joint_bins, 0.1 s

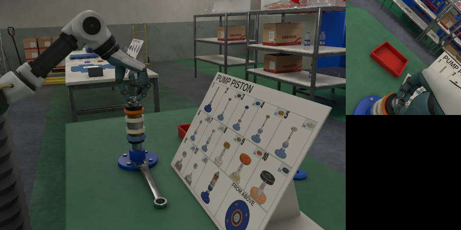R joints 17 14 111 13 -91 5, 497 -292 1006, -1 0 -100, 100 0 -1, 11, tips 18 34 124, 23 60 125, 6 61 125, -9 41 61, -21 40 55. Torso joints 444. Base. Camera 265 -1150 1209, 36 89 -29, 92 -39 -4

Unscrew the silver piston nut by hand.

132 140 121 163 128 97 0 128 128 128 128 128 128 128 128 128 128 128 127 128 128 127 128 128 128 128
